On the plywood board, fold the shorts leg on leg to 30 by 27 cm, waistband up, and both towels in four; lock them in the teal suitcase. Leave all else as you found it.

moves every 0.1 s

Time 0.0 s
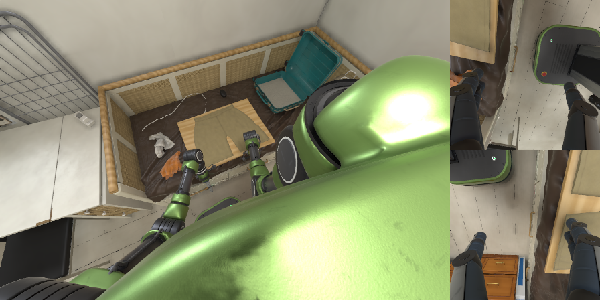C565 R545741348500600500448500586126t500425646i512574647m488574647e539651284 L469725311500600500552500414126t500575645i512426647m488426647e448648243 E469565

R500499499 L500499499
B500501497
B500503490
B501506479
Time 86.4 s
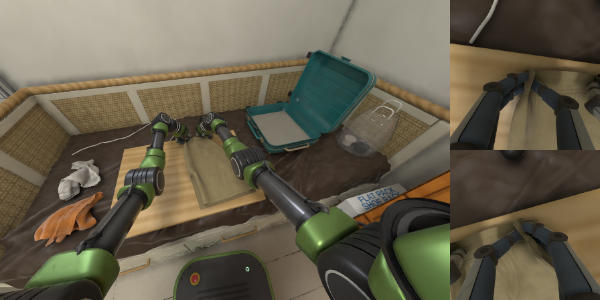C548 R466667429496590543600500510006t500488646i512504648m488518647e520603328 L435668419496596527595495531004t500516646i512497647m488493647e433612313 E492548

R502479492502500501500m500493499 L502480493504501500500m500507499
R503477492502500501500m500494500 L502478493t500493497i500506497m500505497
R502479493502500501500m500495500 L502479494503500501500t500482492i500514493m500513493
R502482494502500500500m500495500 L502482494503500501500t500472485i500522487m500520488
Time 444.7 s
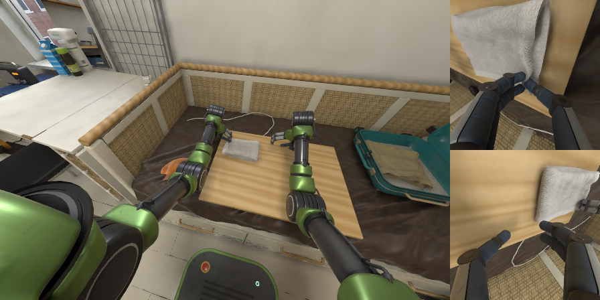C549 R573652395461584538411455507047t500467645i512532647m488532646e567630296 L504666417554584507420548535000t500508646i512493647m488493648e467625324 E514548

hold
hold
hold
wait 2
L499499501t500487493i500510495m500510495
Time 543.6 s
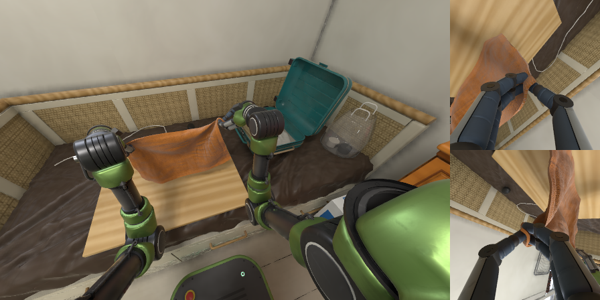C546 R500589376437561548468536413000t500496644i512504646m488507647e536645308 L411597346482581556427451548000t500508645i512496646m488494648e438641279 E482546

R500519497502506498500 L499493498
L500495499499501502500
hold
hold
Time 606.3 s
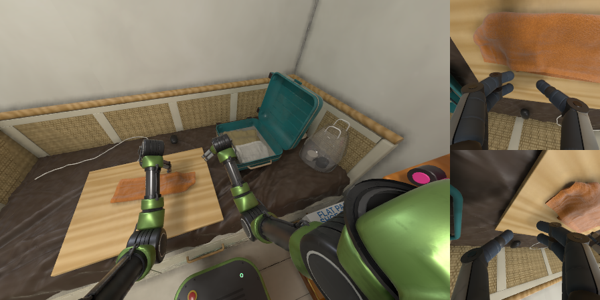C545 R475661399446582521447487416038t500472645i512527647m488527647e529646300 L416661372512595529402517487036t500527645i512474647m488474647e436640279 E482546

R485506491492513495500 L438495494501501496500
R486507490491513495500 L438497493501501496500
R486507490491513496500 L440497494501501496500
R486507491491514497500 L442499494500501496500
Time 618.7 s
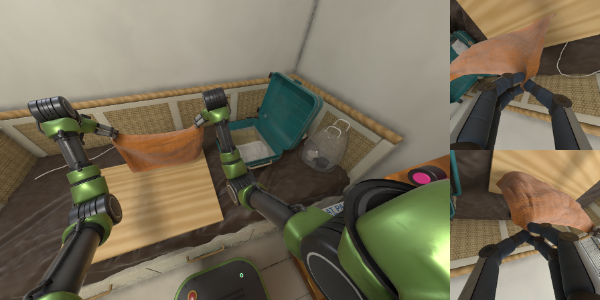C546 R468610401440576526437476426000t500499642i512512644m488505648e517625320 L373610379536581546407526525000t500505645i512492646m488494648e403614292 E482546

L501498504
hold
R501499500
hold
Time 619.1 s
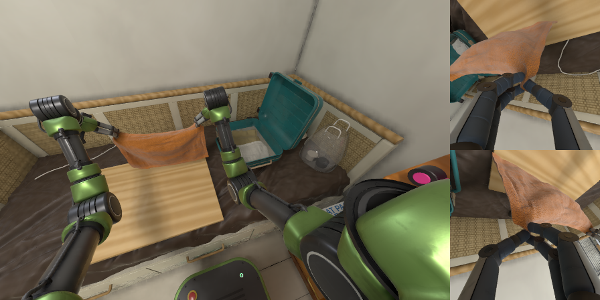C546 R468610403439575526439476425000t500499642i512512644m488505648e518625320 L374609381536581546407526526000t500505645i512492646m488494648e403613292 E482546

hold
hold
hold
hold
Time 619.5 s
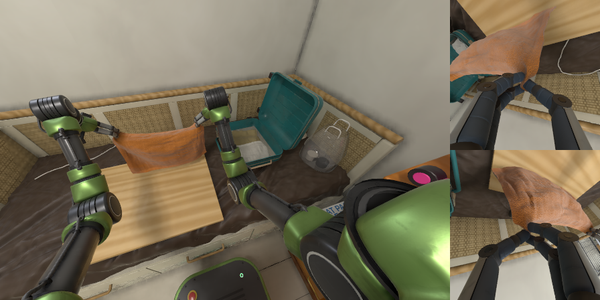C546 R468610403439575526439476425000t500499642i512512644m488505648e518625320 L374609381536581546407526526000t500505645i512492646m488494648e403613292 E482546

hold
hold
hold
hold
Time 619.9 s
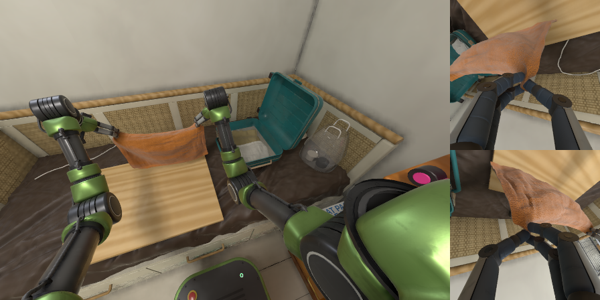C546 R468610403439575526439476425000t500499642i512512644m488505648e518625320 L374609381536581546407526526000t500505645i512492646m488494648e403613292 E482546

hold
hold
hold
hold
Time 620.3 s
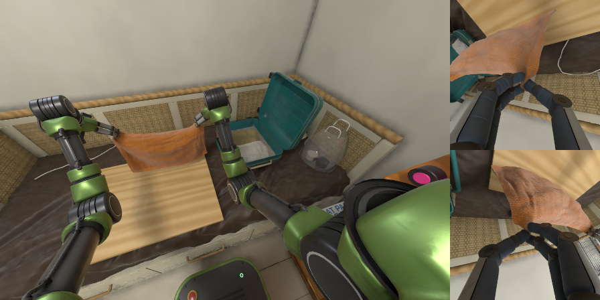C546 R468610403439575526439476425000t500499642i512512644m488505648e518625320 L374609381536581546407526526000t500505645i512492646m488494648e403613292 E482546

hold
hold
hold
hold
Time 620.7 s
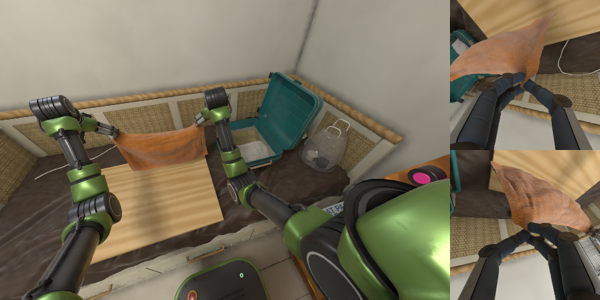C546 R468610403439575526439476425000t500499642i512512644m488505648e518625320 L374609381536581546407526526000t500505645i512492646m488494648e403613292 E482546

hold
hold
hold
hold
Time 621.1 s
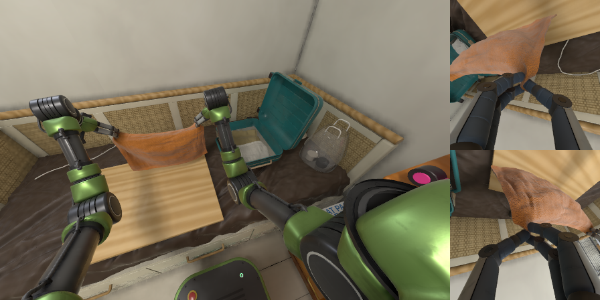C546 R468610403439575526439476425000t500499642i512512644m488505648e518625320 L374609381536581546407526526000t500505645i512492646m488494648e403613292 E482546

hold
hold
hold
hold
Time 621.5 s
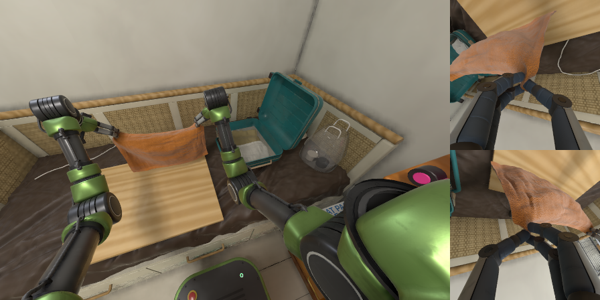C546 R468610403439575526439476425000t500499642i512512644m488505648e518625320 L374609381536581546407526526000t500505645i512492646m488494648e403613292 E482546

hold
hold
hold
hold
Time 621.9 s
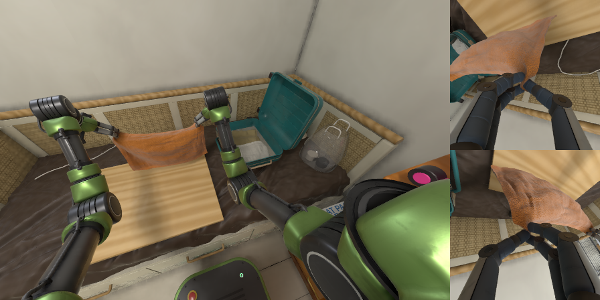C546 R468610403439575526439476425000t500499642i512512644m488505648e518625320 L374609381536581546407526526000t500505645i512492646m488494648e403613292 E482546

R500502502499500500500 L500502502
R499505504 L499505504
R499507506499500499500 L498508507
R499509506 L498509507
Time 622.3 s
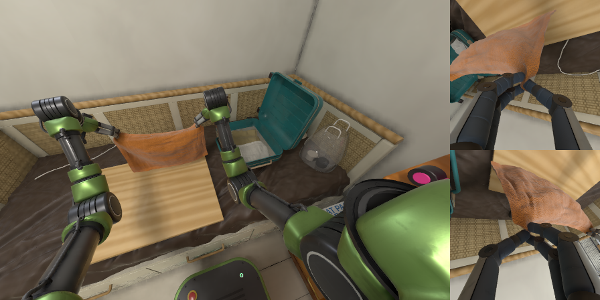C545 R467610407439575525439475425000t500499642i512512644m488505648e517624324 L372610385536581546407526526000t500505645i512492646m488494648e403612295 E482546

R499510505499500499500 L498511506
R500512504 L498512505501500500500
R500513503 L498514504
R501515502499500499500 L499515503
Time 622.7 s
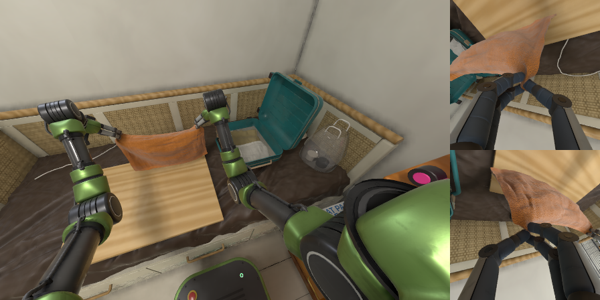C546 R468615406440576524438475425000t500499642i512512644m488505648e518625320 L372615385536581546407526527000t500505645i512492646m488494648e404614292 E482546

R501516501 L499516501
R501517500499500499500 L500518500
R502519498 L500519497
R502521495500499500500 L501521494501501501500
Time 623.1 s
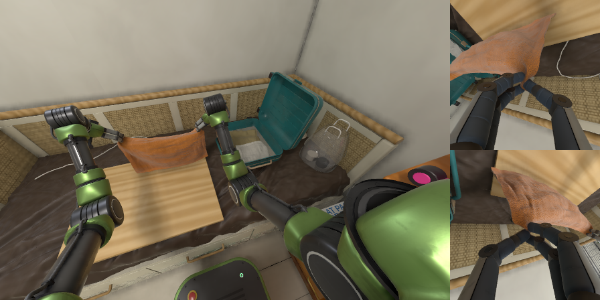C546 R468621406441577523438475426000t500499642i512512644m488505648e519627319 L372621385536581547407526527000t500505645i512492646m488494648e404616290 E482546

R504523490 L502523489
R505525486 L504524485
R507525482500499499500 L505525481501501501500
R508526479500498499500 L507526479501502501500
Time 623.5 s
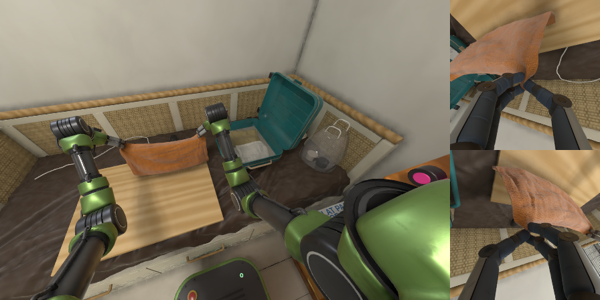C546 R469628403441577523439475425000t500499642i512512644m488505648e521633314 L372628382536581547407525528000t500505645i512492646m488494648e406623286 E482546

R508526476501498499500 L507526477502502501500
R509526474501498500500 L508526475502502501500
R510526471502498500500 L509525471502502501500
R511526469502497500500 L510525468502502501500
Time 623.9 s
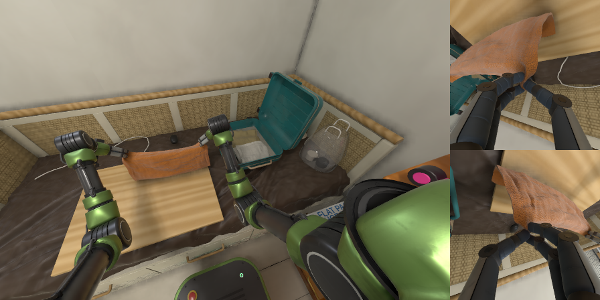C546 R471636396441577523440476424000t500499642i512512644m488505648e524640305 L374636375536580548408524530000t500505645i512492646m488494648e409632278 E482546

R512525465503497499500 L511525464503502501500
R512525462503497499500 L512524462503502501500
R513523460503497499500 L513523460503502502500
R513522459502497500500 L513521460503502502500
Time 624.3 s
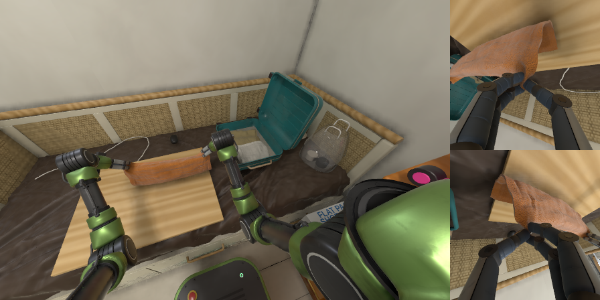C545 R474645387441577523443480420000t500499642i512512644m488505648e529647297 L377644365535579550408521532000t500505645i512492646m488494648e414641269 E482546

R514520460502497500500 L513520459503503502500
R513519460503497501500 L513519459503503501500
R513517460504496501500 L513518460503503501500
R513517460504496501500 L513516460503503501500
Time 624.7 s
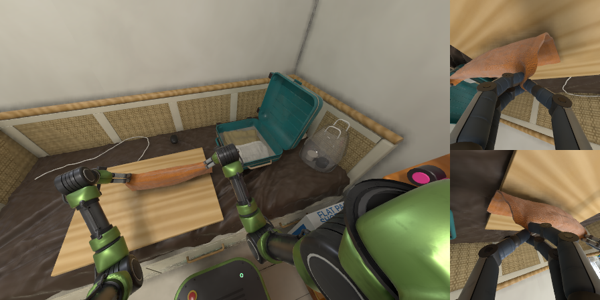C545 R478651374439576523446482418000t500499642i512512644m488505648e535653283 L381651352535578552408518535000t500505645i512492646m488494648e420649257 E482546

R513515461503496501500 L513515461503503501500
R513514461503497501500 L513514461503503502500
R513512462503497501500 L512513463503502502500
R512511463503497501500 L512511463503502501500
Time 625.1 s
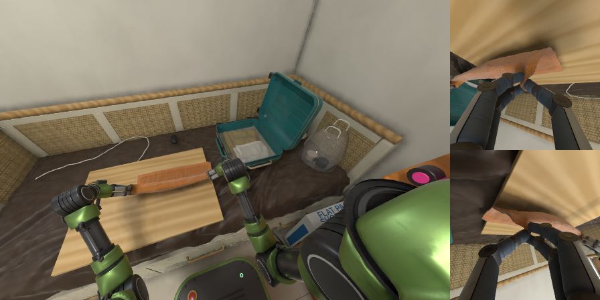C545 R482656362438574524449485415000t500499642i512512644m488505648e543657269 L385656340535577553409515538000t500505645i512492646m488494648e427654245 E482546

R511510466 L511509466503502501500
R510509469502498500500 L510508468502502501500
R507506478 L507506478
R505503487501499500500 L504503488
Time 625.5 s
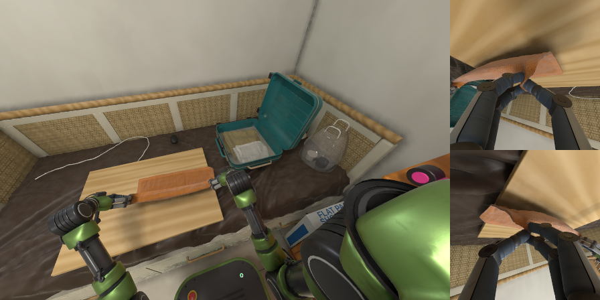C545 R485659352437574524451487414000t500499642i512512644m488505648e549657258 L388659330536576555409513540000t500505645i512492646m488494648e434656236 E482546

hold
hold
hold
hold
hold
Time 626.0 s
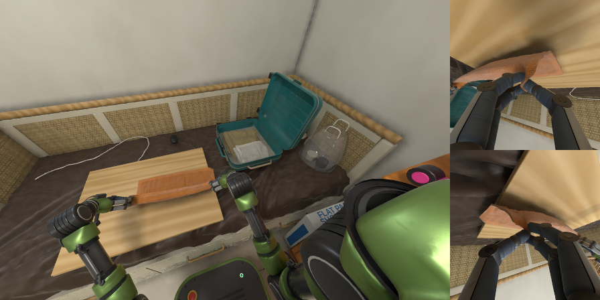C545 R485659351437574524451487414000t500499642i512512644m488505648e550657257 L388659329536576555410513541000t500505645i512492646m488494648e434657235 E482546

R499497505500501499500 L499498504499499500500
R497496510499502499500 L498496510498499500500
R496495516498503498500 L496495515497498501500
R495496518497504498500 L495495519496497501500
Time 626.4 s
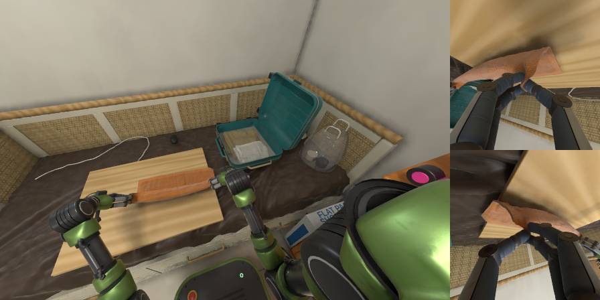C545 R484658354438575525449486415000t500499642i512512644m488505648e548657260 L387658332535577553409514539000t500505645i512492646m488494648e433656238 E482546

R495495521497505497500 L495495521495496501500
R494496522497505497500 L494496523494496501500
R494496524497506497500 L494496524494496501500
R493498525497506497500 L494497525494496501500
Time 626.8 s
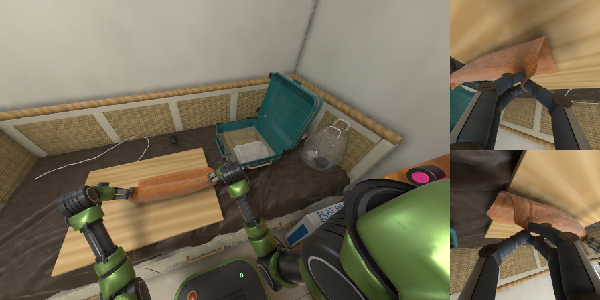C545 R482658361442577525445485418000t500499642i512512644m488505648e543657269 L386658339532580550408516535000t500505645i512492646m488494648e428654245 E482546

R493499526497507496500 L494498527494495501500
R493501527496507496500 L493501528493495501500
R493505527495508496500 L493505528493494501500
R492509528495508497500 L493509528493494501500
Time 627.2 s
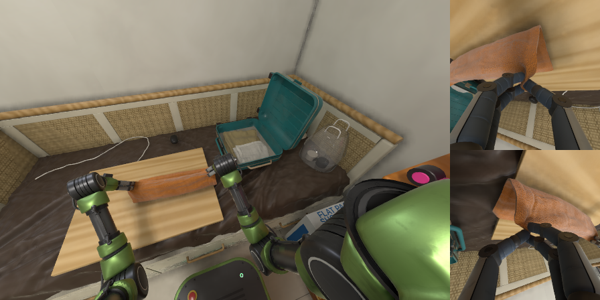C545 R480658369447581526438484423000t500499642i512512644m488505648e537655278 L383658347529584546406517528000t500505645i512492646m488494648e425651254 E482546

R493513527495508496500 L494512527494494501500
R493515525495508496500 L494515526494494501500
R494517522496507496500 L495516523494495501500
R495518519496507497500 L496518520494495500500
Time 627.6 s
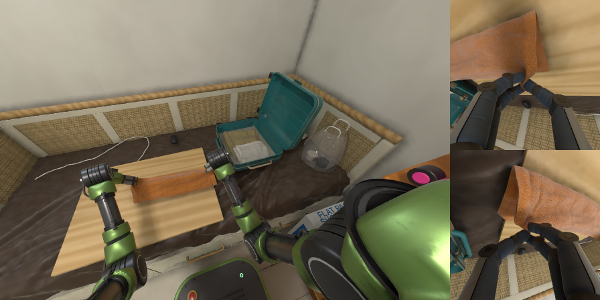C545 R478664378453585526430482431000t500499642i512512644m488505648e532652285 L381664357525588541404519520000t500505645i512492646m488494648e423648261 E482546

R496518516497507498500 L496518516494495501500
R497519514497506498500 L497519514495496501500
R498520511497506498500 L498519511495496501500
R498520510497505498500 L498519510495496501500
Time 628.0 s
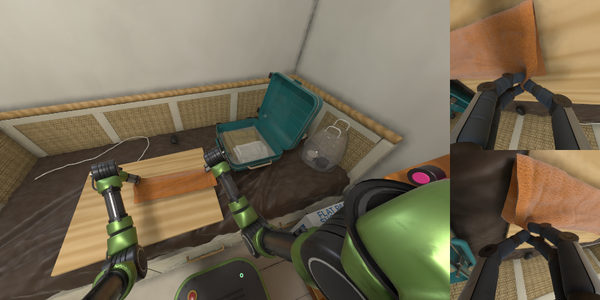C545 R477669383456586526426482436000t500499642i512512644m488505648e530651289 L380669361523590537403519515000t500505645i512492646m488494648e422646266 E482546

R498518508498505498500 L499518508496497500500
R499517506498504498500 L499517506496497500500
R500511503 L500512503
hold
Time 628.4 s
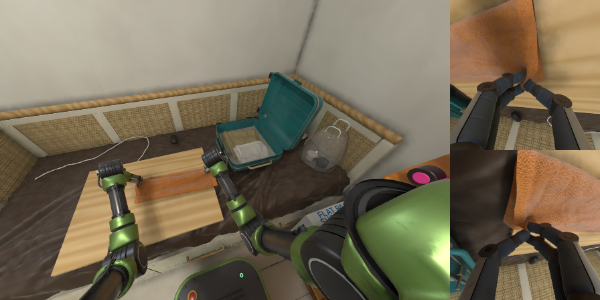C545 R476676385460588525422482440000t500499642i512512644m488505648e529650290 L380676363522592533403520511000t500505645i512492646m488494648e422644268 E482546

R500501500 L500501500
hold
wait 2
R500500502 L499500502
R500501504499501500500 L499500504499499500500
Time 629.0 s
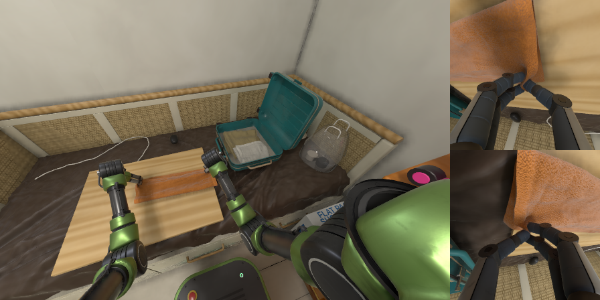C545 R476676385460588525422482440000t500499642i512512644m488505648e528650291 L379676363522592533403520510000t500505645i512492646m488494648e422644268 E482546

R499502507499502500500 L498501507498499501500
R498503509498502500500 L498502509498499501500
R498503510498502499500 L497503510498498501500
R498503510498502499500 L497502510498498500500
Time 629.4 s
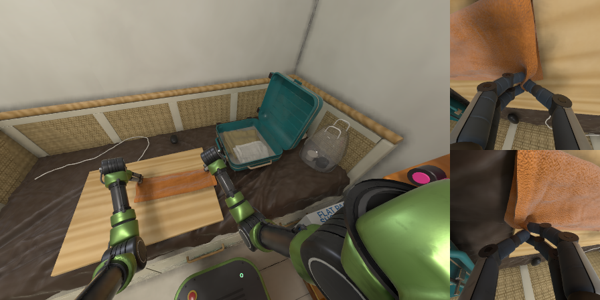C545 R475677388461589524421481442000t500499642i512512644m488505648e527649293 L378677366521593531402519508000t500505645i512492646m488494648e421642271 E482546

R498502509 L497502509498498500500
R499502507499502500500 L498501508
R499501505 L499500506
hold
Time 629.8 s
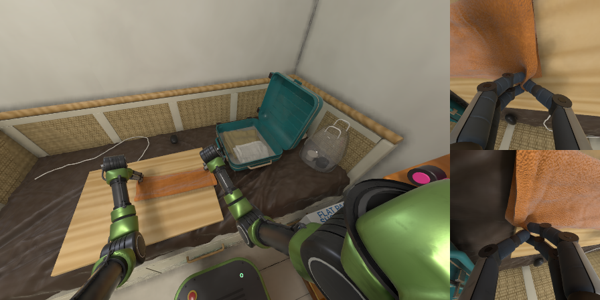C545 R475678391461589524420480444000t500499642i512512644m488505648e526647296 L378678369521593530402520507000t500505645i512492646m488494648e420640274 E482546

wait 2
L500499499
hold
Rt500517489i500487494m500477487 Lt500477486i500520490m500522488
R502499500t500502498i500496499m500493494 L500500499t500493494i500506496m500507494
Rt500484503i500507502m500512499 L499500499t500512500i500491499m500490498
R503500501t500477504i500511503m500514499 Lt500519501i500485500m500483499
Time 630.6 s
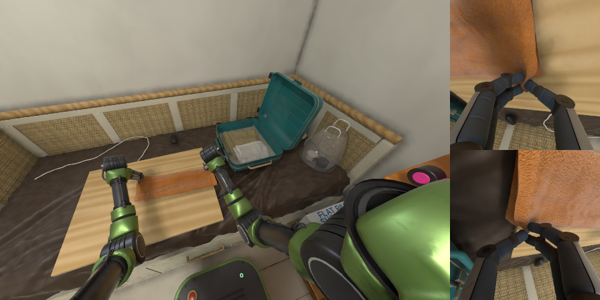C545 R475678391461589524420480444001t500492643i512514645m488508646e526647296 L377678369521593530402520507003t500510644i512489645m488490646e420640274 E482546

R503500501500500499500t500476504i500513502m500518500 L498500499t500521502i500484501m500482500
R503501501t500487502i500508501m500512500 L498500499t500513501i500490501m500488500
R503500501t500496500i500503500 L498500499t500504500i500496500m500496500
R503500500 L498500499500499500500t500499500
